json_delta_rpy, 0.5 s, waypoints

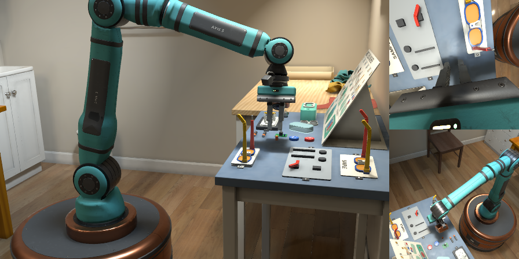R 636 264 80, 10 -22 -97, -91 -41 0, 20. Camera 1307 -836 432, -65 71 -27, 74 67 -3

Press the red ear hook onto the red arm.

{"arm": {"position": {"x": 79.1, "y": -53.7, "z": -15.2}, "rotation": {"roll": 33.7, "pitch": 13.9, "yaw": 4.1}}}
